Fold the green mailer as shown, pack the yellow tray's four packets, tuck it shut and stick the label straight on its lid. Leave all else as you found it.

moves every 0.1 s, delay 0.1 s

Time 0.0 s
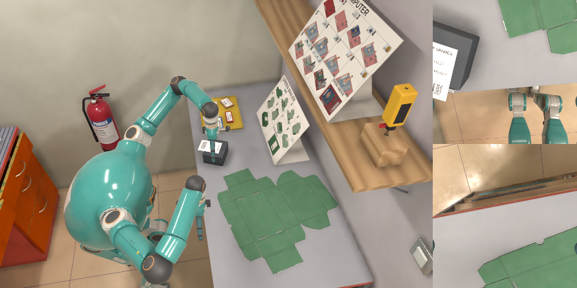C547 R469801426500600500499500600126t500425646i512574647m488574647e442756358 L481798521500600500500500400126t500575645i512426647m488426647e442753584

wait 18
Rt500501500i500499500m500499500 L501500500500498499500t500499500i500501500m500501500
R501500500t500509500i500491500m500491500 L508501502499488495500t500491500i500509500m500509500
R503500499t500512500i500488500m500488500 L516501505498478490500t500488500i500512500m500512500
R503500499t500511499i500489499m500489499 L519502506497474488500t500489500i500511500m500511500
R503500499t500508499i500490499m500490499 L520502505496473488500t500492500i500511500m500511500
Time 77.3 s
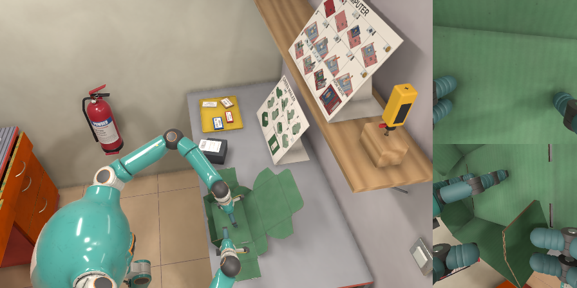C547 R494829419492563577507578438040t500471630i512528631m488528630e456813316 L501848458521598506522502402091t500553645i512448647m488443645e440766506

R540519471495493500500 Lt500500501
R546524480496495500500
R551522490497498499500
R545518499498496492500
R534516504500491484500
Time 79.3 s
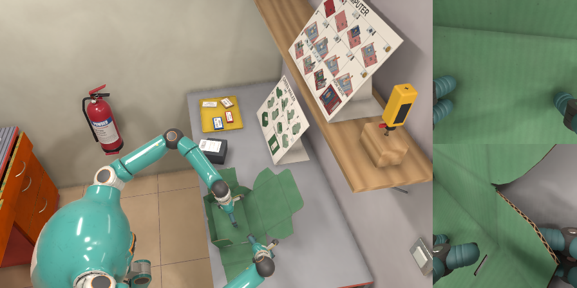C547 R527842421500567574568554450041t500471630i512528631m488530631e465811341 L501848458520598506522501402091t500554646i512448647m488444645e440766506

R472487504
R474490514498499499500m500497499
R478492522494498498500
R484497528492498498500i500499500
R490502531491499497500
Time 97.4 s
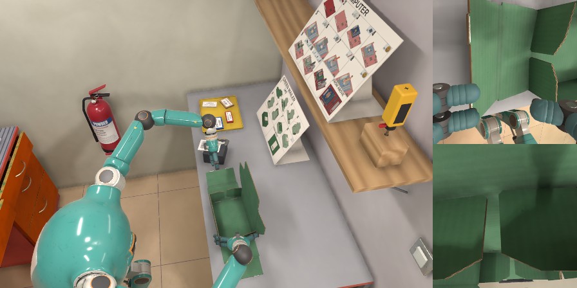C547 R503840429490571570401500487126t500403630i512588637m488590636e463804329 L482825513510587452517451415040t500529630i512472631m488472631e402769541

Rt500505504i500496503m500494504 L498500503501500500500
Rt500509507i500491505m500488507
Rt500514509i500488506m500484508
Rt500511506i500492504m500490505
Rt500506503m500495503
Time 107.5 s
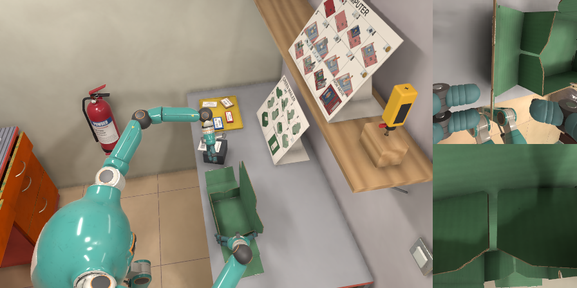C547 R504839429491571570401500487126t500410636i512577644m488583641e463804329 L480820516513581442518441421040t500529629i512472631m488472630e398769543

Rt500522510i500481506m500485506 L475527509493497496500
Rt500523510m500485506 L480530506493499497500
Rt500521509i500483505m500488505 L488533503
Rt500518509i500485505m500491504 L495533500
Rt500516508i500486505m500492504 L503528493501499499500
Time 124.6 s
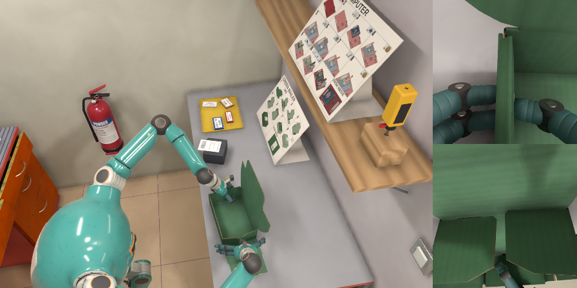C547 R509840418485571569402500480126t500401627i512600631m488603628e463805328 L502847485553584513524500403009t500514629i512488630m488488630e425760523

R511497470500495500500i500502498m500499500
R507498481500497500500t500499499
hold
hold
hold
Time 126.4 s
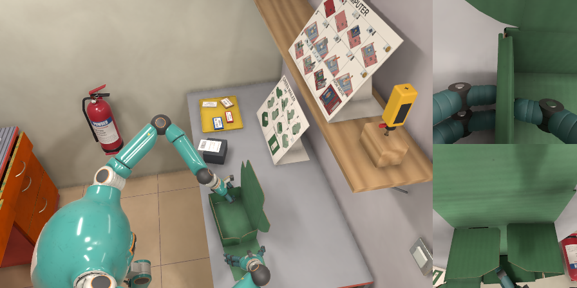C547 R513838408482570569403500474126t500422644i512578645m488578645e462803325 L502847485553584513524500403009t500514629i512488630m488488630e425760523

hold
hold
R499497498496492489500t500508500i500491500m500490500
R498495496493483479500t500512500i500488500m500488500
R498494495492479476500t500511500i500489500m500489500
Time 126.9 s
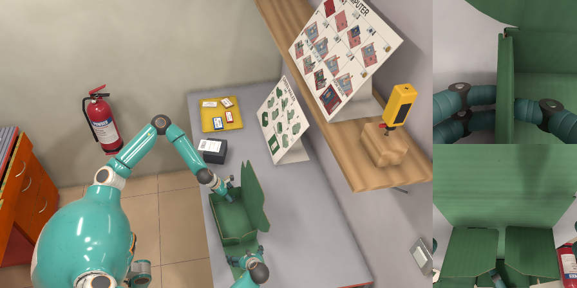C547 R512838408483573566405505470126t500427646i512572647m488571647e462802325 L502847485553584513524500403009t500514629i512488630m488488630e425760523

R499495495491478477500t500508499i500489499m500489499
R499495495490477478500t500506500i500490500m500491500
R498495496490477479500t500506500i500496500m500496500
R498495496489477480500t500503500
R498496495488476481500t500501501i500494500m500494500
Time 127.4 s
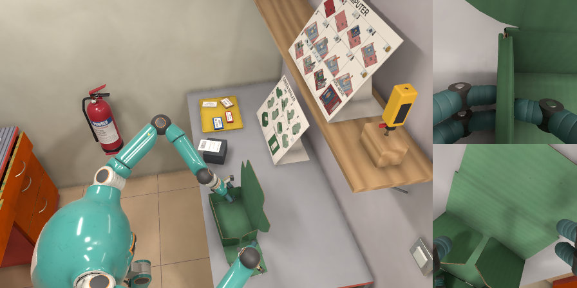C547 R511835404496590544440533427095t500443646i512555647m488555647e463795325 L502847485553584513524500403009t500514630i512488630m488488630e425760523

R498498495487475483500t500499500i500498500m500498500
R498500495487474485500t500502500i500498500m500498500 Lm500508495
R498502495486474486500t500513500i500492500m500492500
R498502495485474487500t500502500i500499500m500499500
R498502495484474489500t500499499i500503500m500503500
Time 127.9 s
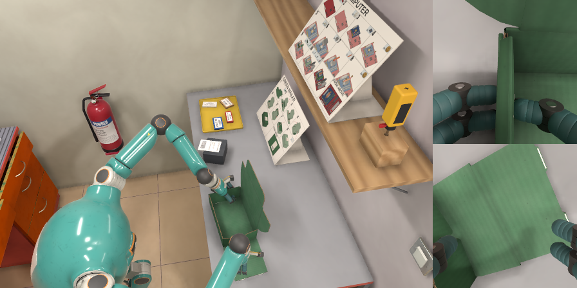C547 R511835401509598520491521403082t500450646i512549647m488548647e464789327 L502847485553584513524500403009t500514629i512488630m488488630e425760523

R497504498484475491500i500505500
R495516508489482494500
R494526516494490497500
R495520513
R498507505
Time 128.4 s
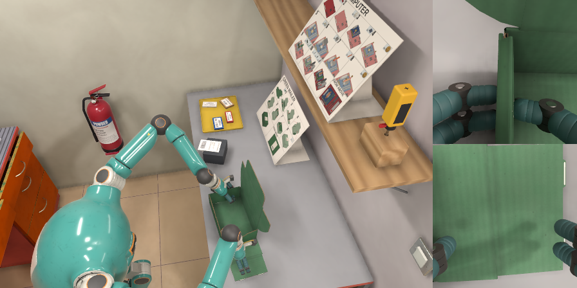C547 R509842403517599504526499403090t500446645i512553647m488553647e466789334 L502847485553584513524500403009t500514629i512488630m488488630e425760523

hold
R500500500500500500500
R500502500
R500509501
R499516502
R500513502
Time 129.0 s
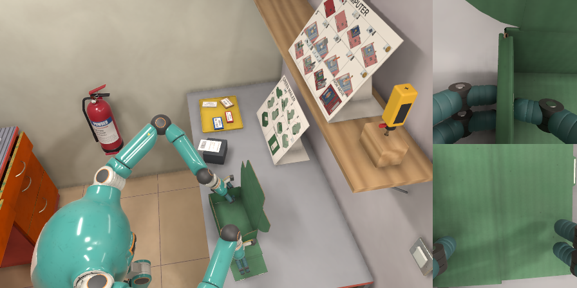C547 R508846405517599503526499403090t500446645i512553647m488553647e466791335 L502847485553584513524500403008t500514629i512488630m488489630e425760523

hold
Rm500498501
Rm500497501
L501500500500500499500t500494497i500505498m500506497
R500507499m500496501 L503499500501499496500t500498499i500502499m500502499
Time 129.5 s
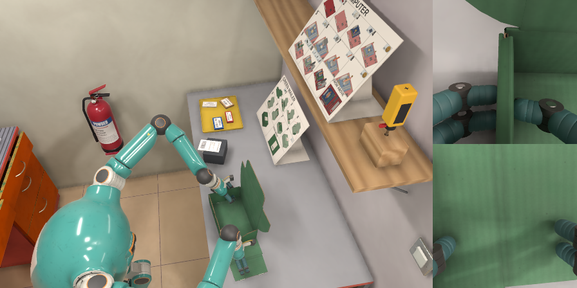C547 R508847405517598503526498403091t500446645i512553647m488555646e467792337 L502847485553584513524500403008t500514629i512488630m488489630e425760522

R500508499 L504498501502499493500t500501500i500499500m500499500
R500509499t500500501 L505498501503499492500t500502500i500498500m500498500
R500511499m500495502 L505498501503499491500
R500512499t500501501 L505498501502499491500
R500513499 L505499502502499492500
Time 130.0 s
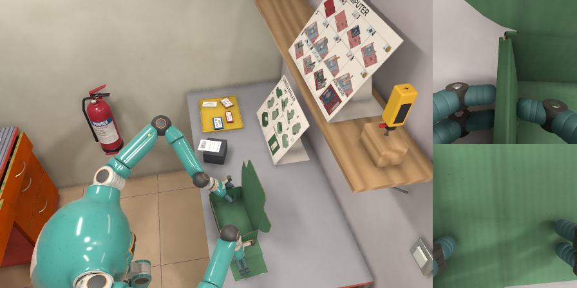C547 R508847405518598503526498403091t500445646i512553647m488555646e467792336 L504846485564575517526500403014t500517630i512486631m488486630e425761523

Rm500494502 L504503502e503503498
L502508501e504503497
Rm500493502 L501511501500500500500t500498499e504505498
L501513501
Rt500501500m500492502 L500513502m500501499
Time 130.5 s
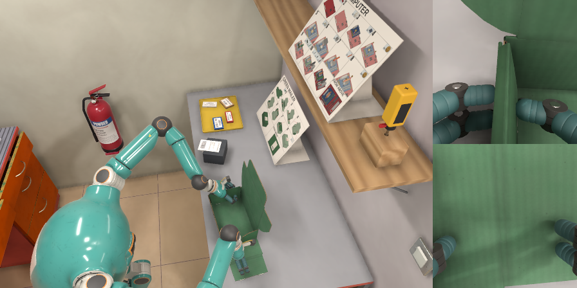C547 R508847405518598503526498403091t500446646i512553647m488555646e467792337 L505846486568571518526500403014t500516629i512486631m488486630e426763523

hold
Li500501499m500502499
L501511502
Rm500491501 Lt500498499i500502499
L502512502t500494497i500505498m500504498
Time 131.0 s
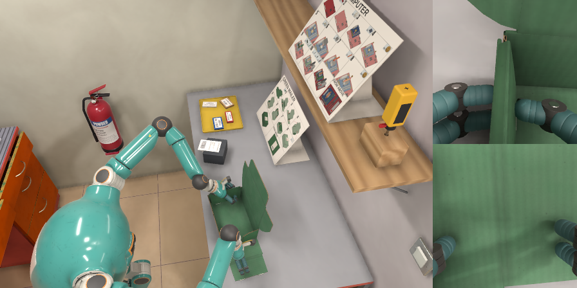C547 R508847405518598502526498403091t500445645i512553647m488555646e467792337 L505846485567572518526500404013t500516629i512485631m488485630e427763523

L503513502t500490495i500509496m500508497
Rm500490502 L503514502t500488493i500511494m500510495
Rt500502500 L503515502t500491495
L504516502t500493496i500511495m500511495
L505518502
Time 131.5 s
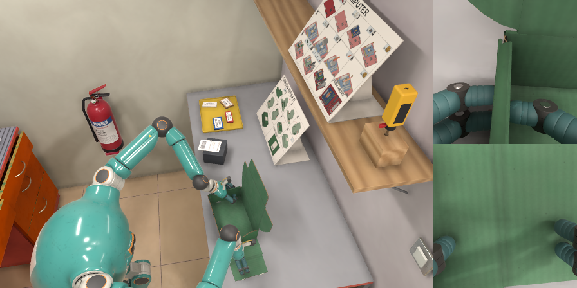C547 R508847405518598503526498403091t500445645i512553647m488555646e467792337 L505847486566573519527500404005t500509626i512487630m488487629e427763522

Rm500489502
L505518502501501497500
Rt500502501
hold
Rm500488502 Lt500495497i500509496m500508497
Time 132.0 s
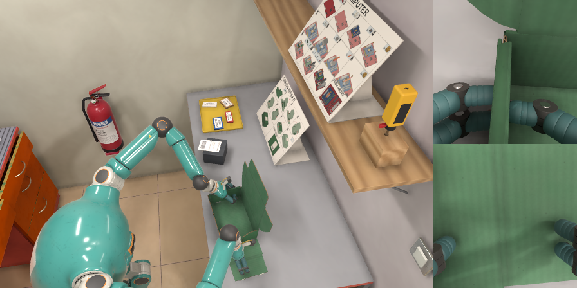C547 R508847405518598502526498403091t500446645i512553647m488554646e467792337 L505847486566573519527500404005t500508626i512487630m488487629e427763522

Lt500498499i500503499m500503499
L505518502t500501500i500499500m500499500
Rm500488501 L505519502t500502500i500498500m500498500
Rt500503500 Lt500503500i500498500m500498500
Rm500488501 L505518504
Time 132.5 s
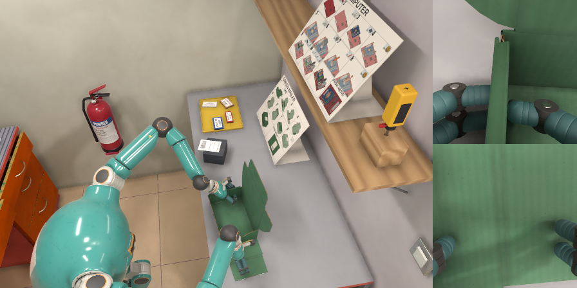C547 R508847405518598502526498403091t500445646i512553647m488554647e467792337 L506847485566573518527500404009t500510626i512484630m488484630e427763522

L505518504
L504518505
Li500502499m500502499
Rt500504501
Li500503499m500503499
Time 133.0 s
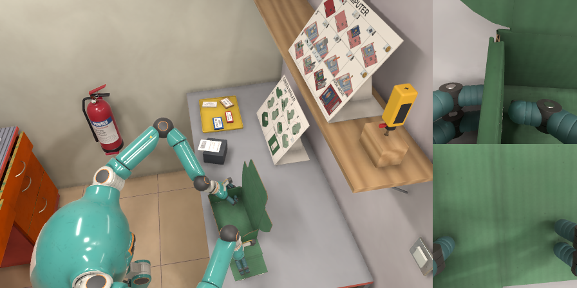C547 R508847405518598502526498403091t500445645i512553647m488553646e467792337 L506848485565573519527501404013t500512626i512482630m488482630e428763521

Rt500505501m500488502 Lt500500503i500501500m500500501
L503517505t500499503i500500501m500499501
hold
L503516505t500498501i500501500
L503515504t500498501
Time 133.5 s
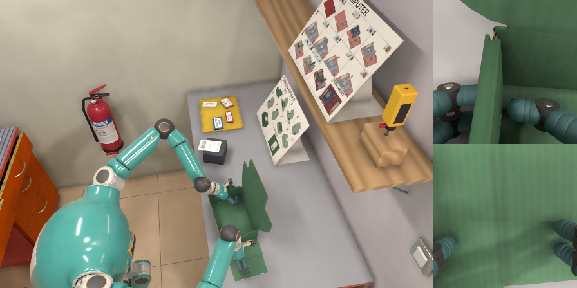C547 R508847405518598502526498403091t500445646i512553647m488554647e467792337 L506849484565573520528502404014t500511629i512480631m488480631e429764520

Rt500505500m500487501 L503515504m500501500
L503515504t500498500i500501499m500501500
Rt500505500 Lt500498500m500501500
Lt500498500i500501500
Rt500506501 Li500501500
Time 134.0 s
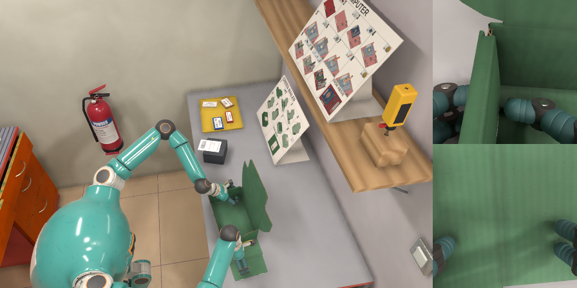C547 R508847405518598502526498403091t500445645i512553647m488554646e467792337 L507850484566572521528502404013t500508630i512478631m488478631e430765520

Rm500486502 Lt500498500
Lm500501499
hold
Lt500501498i500504498m500504498
Lt500497496i500508497m500508497
Lt500492493i500512495m500512495
Lt500492494i500512495m500512495
hold
Rm500485501 Li500509496m500510496
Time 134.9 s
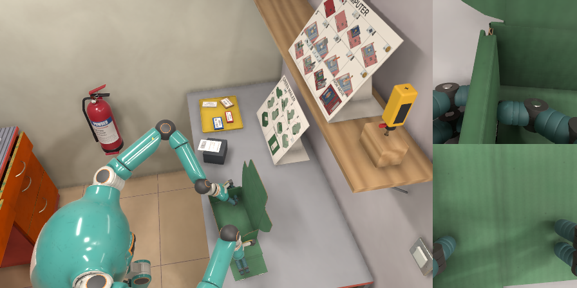C547 R508847405518598502526498403091t500446646i512553647m488554647e467792337 L507850484565572522529503404006t500502625i512479631m488479630e431765519

L501507503t500498499i500504498m500504498
L501501502t500501500i500499500m500499500
Rt500506500 L500495502t500502500i500498500m500498500
L499490503t500504500i500497500m500497500
L499487506t500505500i500497499m500497499
L498489507t500515504i500496500m500495500e486493511
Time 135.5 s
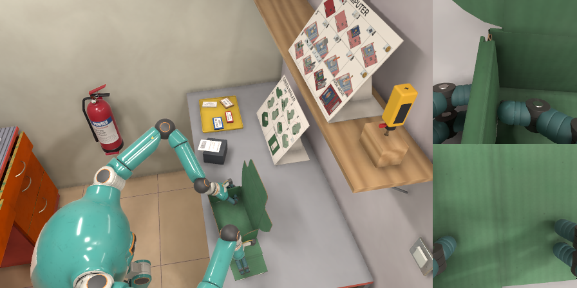C547 R508847405517598502526498403090t500446645i512553647m488553646e467792337 L507847485567571521528502404010t500504625i512476631m488476631e429764521

Rm500485502 L499494506499502499500t500517504i500499500m500498500e491494506
Lt500517504i500502500m500502500
Rt500505501 Lt500514502i500503500m500504500
hold
Lt500505499
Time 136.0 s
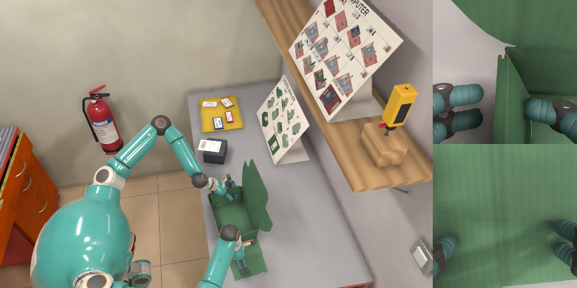C547 R508847405518598502526497403089t500447645i512553647m488553647e467792337 L506843487569570518526500403034t500526630i512476631m488475630e425762524

Lt500501499i500501500
L502502500t500499499
Rt500504501m500486502 L502502499t500497500
Lt500496500
Lt500495500
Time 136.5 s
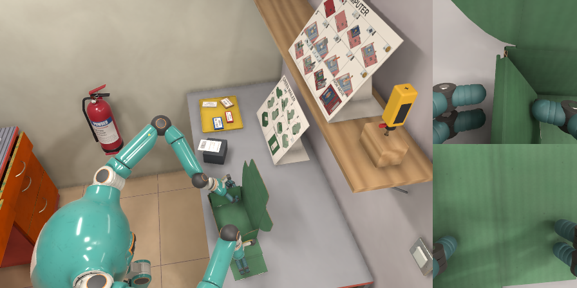C547 R508847405518598502526498403089t500447646i512553647m488553647e467792337 L506844487569570518526500403036t500530630i512477631m488477630e425762524

Rm500486501 Lt500495499
Lt500495499
Rt500503500 Lt500496499
Rm500487501 Lt500496499
hold
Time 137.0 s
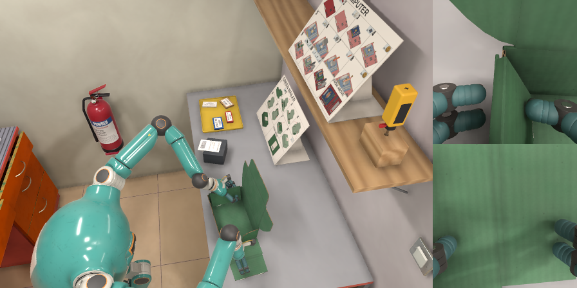C547 R508847405518598502526498403089t500446646i512553647m488552647e467792337 L506844486569570518526500403031t500525630i512477631m488477630e425762523

hold
hold
Lt500498500
Lt500501500i500505500m500505500
Rm500488502 L501502501
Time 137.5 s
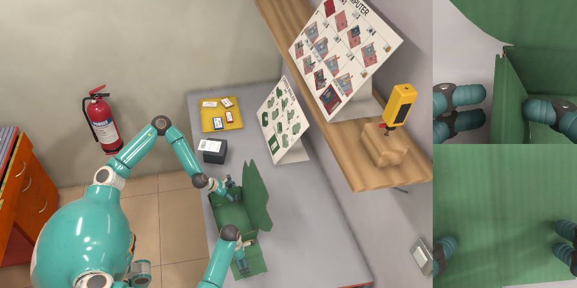C547 R508847405518598502526497403089t500446645i512553647m488552647e467792337 L506844486569570518526500403029t500523629i512477631m488477630e425762523

L501502502i500505500m500505500
Rm500488501 Li500505500m500505500
Rm500488501 L501503501i500505500m500505500
L501503501i500505500m500505500
Rt500503501 L501503502i500505500m500505500
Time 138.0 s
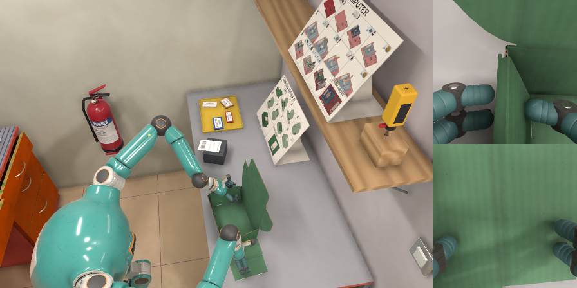C547 R508847405518598502526497403089t500447645i512553647m488553647e467792337 L506844487569570518526500403024t500525629i512484631m488484631e425762524

Rt500502501 Li500505500m500505500
Li500505500m500505500
L501502501t500497500i500501500m500501500
Rm500489502 L501503501t500492498i500503498m500503498
Lt500487495i500507496m500506496
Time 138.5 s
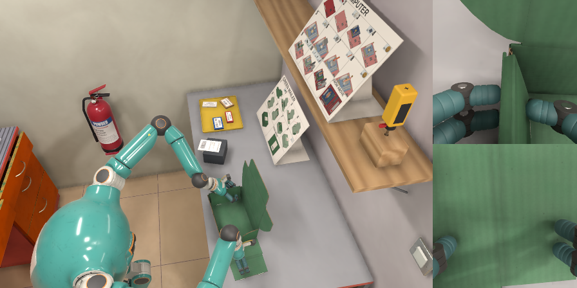C547 R508847405518598503526498403089t500446646i512553647m488552646e467792336 L506844487569570518526500403018t500525630i512490631m488490631e425762524

Lt500485493i500510494m500509494
Rt500502500
Rm500489501 Lt500488494i500510495m500510495
Rm500489501 Lt500490495i500510496m500510496
Rt500501500 Lt500490495i500510496
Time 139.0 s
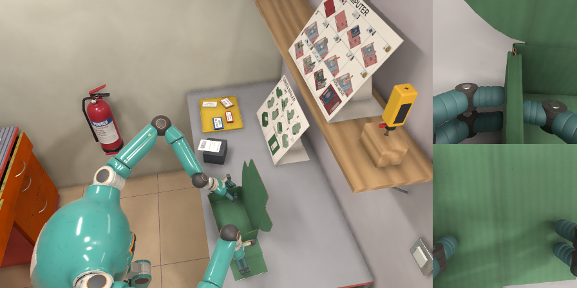C547 R508847405518598502526498403089t500447646i512553647m488553647e467792337 L506845488569570519526500403005t500515627i512493629m488493628e425763524

L501502498t500495498i500505498m500505498
L501506498t500500499i500500499m500500499
L501510498t500501499i500498499m500498499
Rm500490502 L501513498t500502499i500498499m500498499
R500514499 L501512499
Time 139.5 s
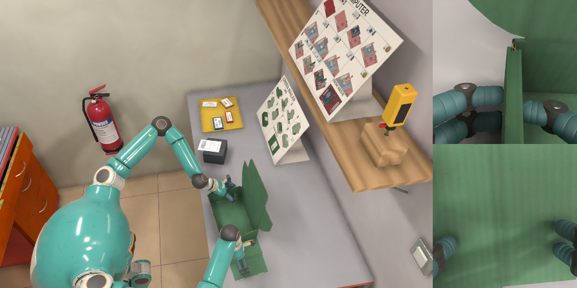C547 R508847405518598502526498403089t500446645i512553647m488552646e467792337 L506846488569570518526500403008t500517628i512492629m488492629e425763524

hold
hold
hold
Rt500501501m500491502
L502510501t500494500i500501500m500501501
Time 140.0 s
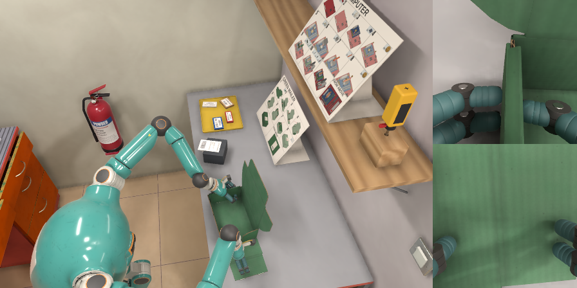C547 R508847405518598502526497403089t500446645i512553647m488552647e467792337 L506847487567572516525499403011t500518628i512491629m488491628e425763524

L503512501502499498500t500489497i500505498m500505498
L504513501t500486494i500508496m500508496
Rt500501500 L504515501
Rm500492501 L505516502t500489494i500509496m500509496
L505518502
L505519502
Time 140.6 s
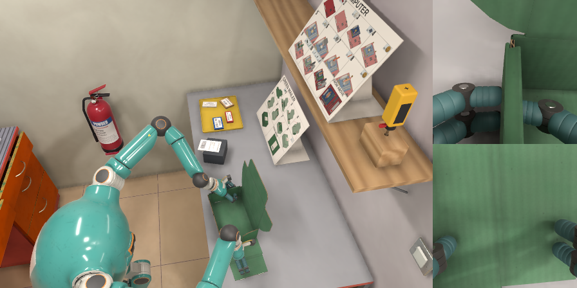C547 R508847405518598502526497403089t500446646i512553647m488552647e467792337 L506847487567572516525498403005t500513627i512491628m488491629e425764524

R500514500
R503503501500500501500 L503503501500500500500
Rm500493501
hold
R500503499m500497501
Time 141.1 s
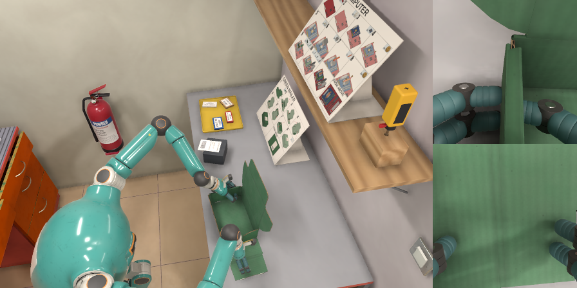C547 R509847405518598502526497403088t500446646i512553647m488549647e467791337 L507847487566574515524498403004t500513628i512491629m488491629e425763525

hold
Rt500499500m500499501 L501504500t500493496i500506497m500506497
Rt500499500 L501507500t500498499i500502499m500502499
Rm500501500 L502510501t500501500i500499500m500499500
L503513502t500502500i500497500m500497500
Rm500502499 L503515502t500503500i500496500m500496500
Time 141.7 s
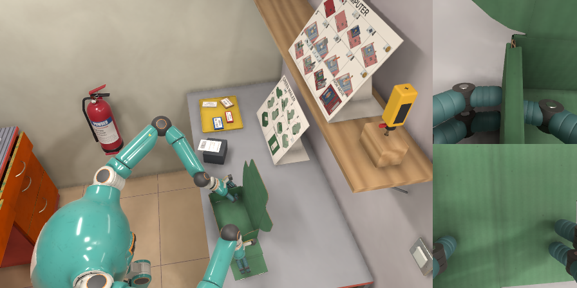C547 R509847405518598502526497404088t500446646i512553647m488549648e467791337 L507847487567573515524498403005t500513628i512491629m488491629e425764525

Rm500502499 L503518503t500503500i500497500m500497500
Rm500503499 L504519504
L504519504
R503503500500500500500m500503500 Lt500501500
hold
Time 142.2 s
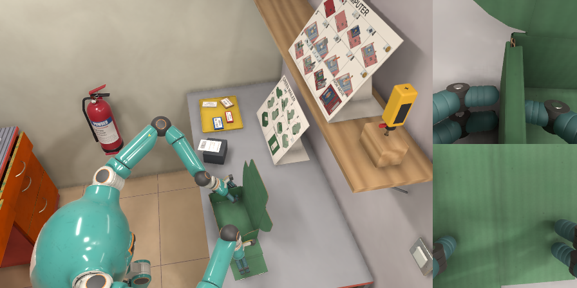C547 R508847405518598502526498403089t500446646i512553647m488551646e467792337 L507848487565575513523496403013t500518628i512487629m488487629e425764525

hold
Rm500502500
Lt500499502i500503502m500503502
L504518504
L504519504i500504501m500504501
Li500502500m500501500
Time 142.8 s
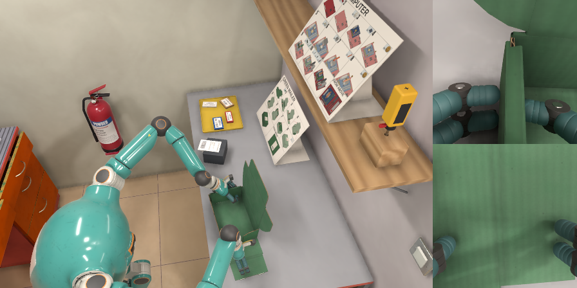C547 R509847405518598503526498404090t500445646i512553647m488553647e467792337 L507848487565575512523496403013t500518629i512489631m488488631e425764525

Rt500501499 L504520504t500495498i500503498m500503498
L504521504t500490495i500506496m500507496
R503502501 L503502501500500500500t500486492i500510494m500510494
hold
Rt500499501 L504502500t500489494i500510495m500510494
